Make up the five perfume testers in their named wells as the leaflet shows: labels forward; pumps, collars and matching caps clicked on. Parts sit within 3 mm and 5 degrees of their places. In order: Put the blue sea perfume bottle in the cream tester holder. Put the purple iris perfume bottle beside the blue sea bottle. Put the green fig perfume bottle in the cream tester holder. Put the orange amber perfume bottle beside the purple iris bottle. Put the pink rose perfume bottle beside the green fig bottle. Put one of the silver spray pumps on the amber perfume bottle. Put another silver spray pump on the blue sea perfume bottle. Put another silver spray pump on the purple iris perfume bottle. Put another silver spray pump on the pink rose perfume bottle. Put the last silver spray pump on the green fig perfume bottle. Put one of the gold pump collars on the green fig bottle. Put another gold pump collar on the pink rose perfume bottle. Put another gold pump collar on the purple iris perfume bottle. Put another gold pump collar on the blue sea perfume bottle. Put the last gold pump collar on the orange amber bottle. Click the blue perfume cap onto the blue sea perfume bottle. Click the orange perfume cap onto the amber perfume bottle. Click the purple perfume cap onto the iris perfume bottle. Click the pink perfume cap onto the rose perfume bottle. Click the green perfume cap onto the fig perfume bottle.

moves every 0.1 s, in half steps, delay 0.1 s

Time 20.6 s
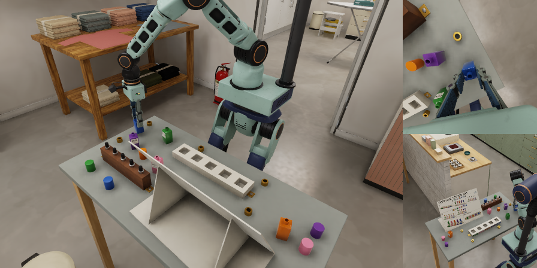C536 R428656492500600500446500584032e491526480

R543464444500492500500e551472480
R558482428500490500500e553478472
R569492425500486498500
R576494430500486498500
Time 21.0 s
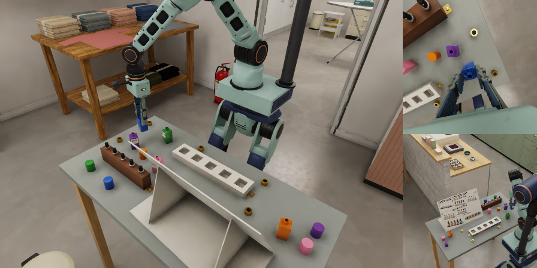C536 R436648481499600500441500581032e503519477

R579494435500488500500
R585494438500488500500
R587494447500488498500
R590494452498488498500
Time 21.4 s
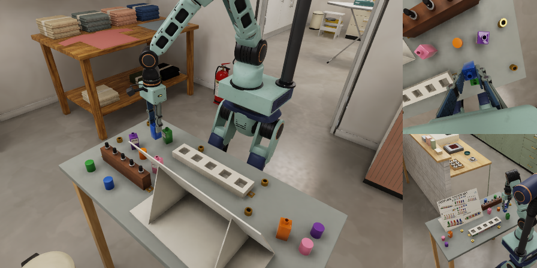C536 R454646466499600500433499574032e515513474

R593496458498488498500e557478502
R593500465500488498500
R577510473500490498500
R551518482500492500500
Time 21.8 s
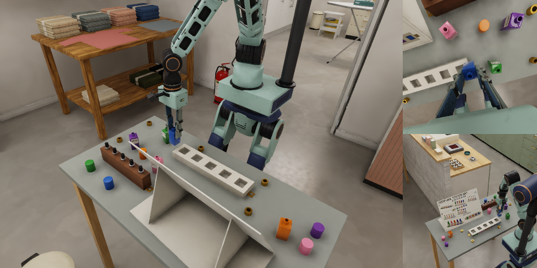C536 R474646456500600500427500568032e528508474

R524522491
R509522498
R500516500
R500508500
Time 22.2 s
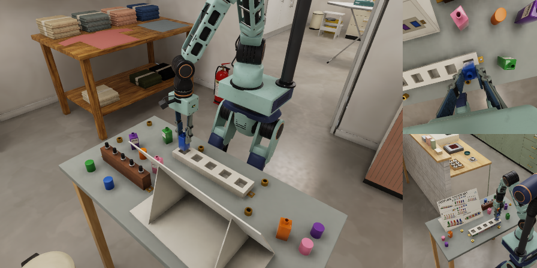C536 R481650454499600500424499565032e529509473

R500502500
hold
hold
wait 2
R500504498
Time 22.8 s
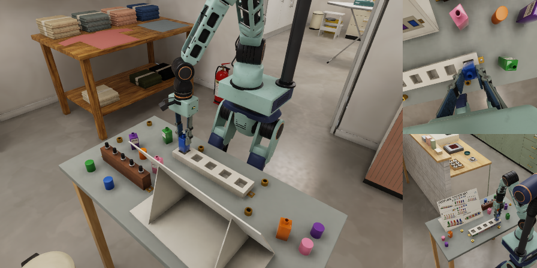C536 R481652454500600500424500565032e528509472

R500508498
R498510498
R498510500
R500510500
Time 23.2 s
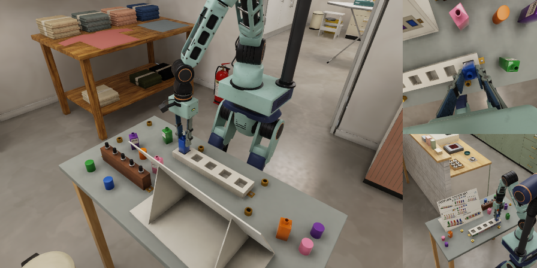C536 R481653453500600500424500565032e527510471

R500510500
R500510502
R500510502
R500510502500500500500
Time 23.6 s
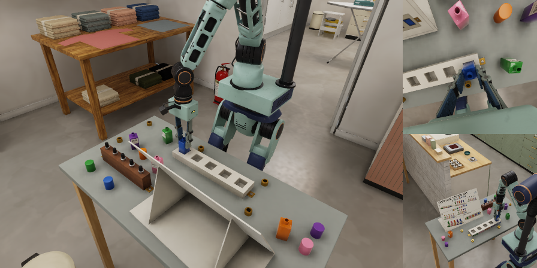C536 R481656453500600500424500565032e526511470

R500510500
R500510500
R500510500
R500510500
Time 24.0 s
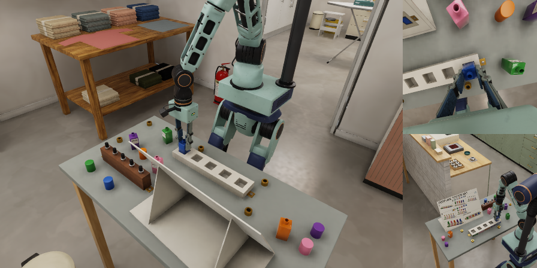C536 R481658453500600500424500565032e524513469

R500500500
hold
hold
hold
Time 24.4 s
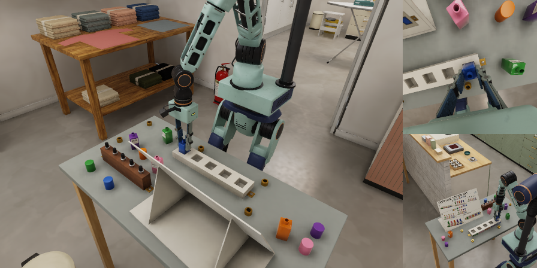C536 R481658453500600500424500565032e524513469

hold
hold
R500500502500500500526
hold
hold
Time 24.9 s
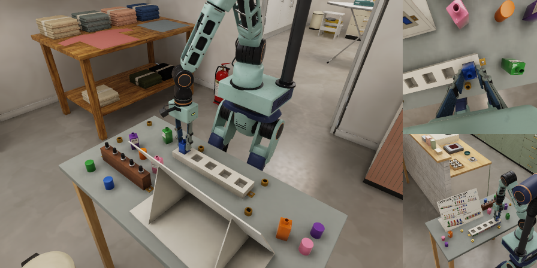C536 R481658453500600500424500565034e524513469

hold
hold
hold
R500496500
R500484500
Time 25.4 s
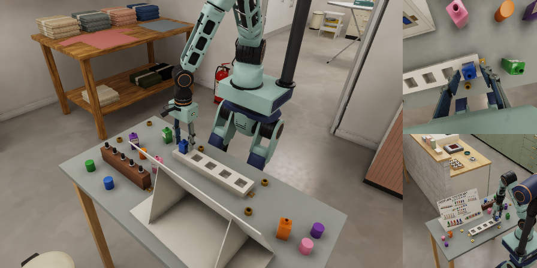C536 R481658453500600500424500565058e524513469

R502470500
R502456500
R496450501500506500500
R481450504500518500500
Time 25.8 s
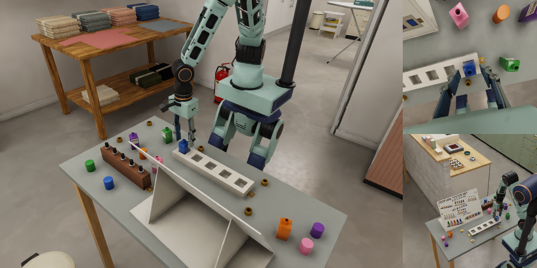C536 R481652453500600500424500565058e528509472

R466456507502534500500
R451470510502552498500
R442484512500564498500
R437494515500566500500
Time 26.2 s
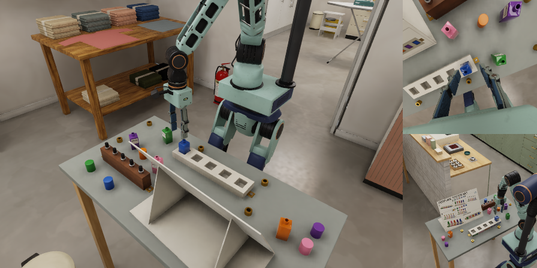C536 R474642455500600500443500582058e530507475

R435498515500566500500e480526467
R436498513500568500500
R438498513500566500500
R437498515500566502500
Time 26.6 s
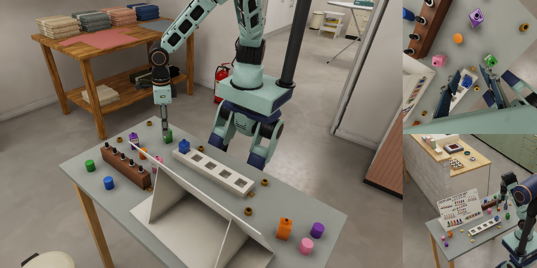C536 R462641458501600500484500599058e525513469

R435498515502568502500
R438498513502566500500
R438498513500566500500
R435498515500568502500
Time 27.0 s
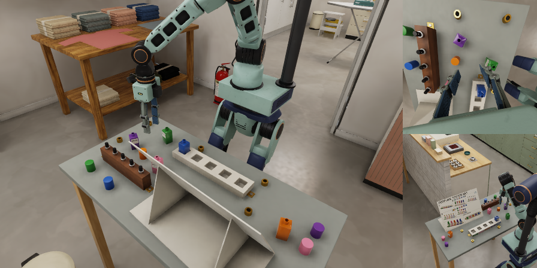C536 R447641462500600500541499591058e518520463

R437500515500568502500
R438504513500566500500e462544478
R444510513500560500500e463546480
R463520509500548502500e472536486
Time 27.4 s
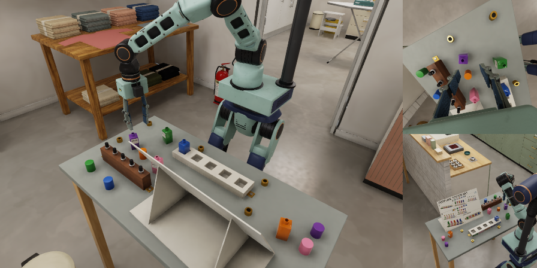C536 R435640465500600500577500564058e510529458

R483524505500532502500e484524488
R494520501500514502500
R500516500
R502510500
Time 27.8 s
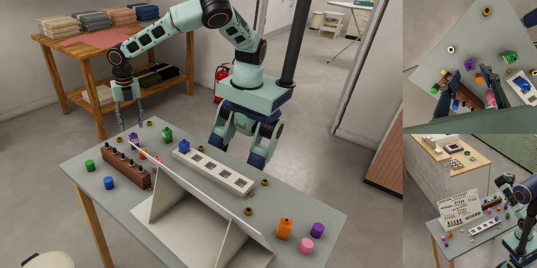C536 R427645467500600500593500537058e505535455

R500504500500500500500
hold
hold
R500512500500496500500
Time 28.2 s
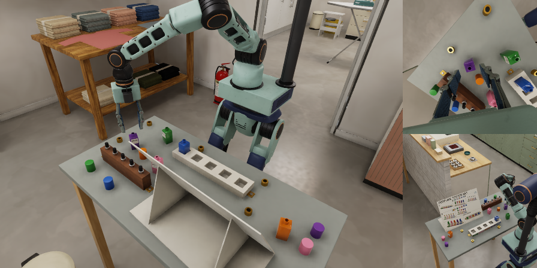C536 R427646467500600500593500537058e505535455

R498524502500494500500
R496538501
R498544502500498500500
R500542500
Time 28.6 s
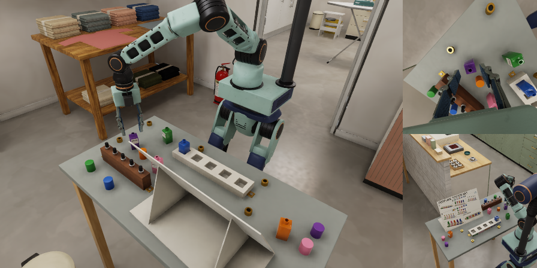C536 R427651467500600500592500539058e503538455

R500534500
R500524500
R500514500
R500506500
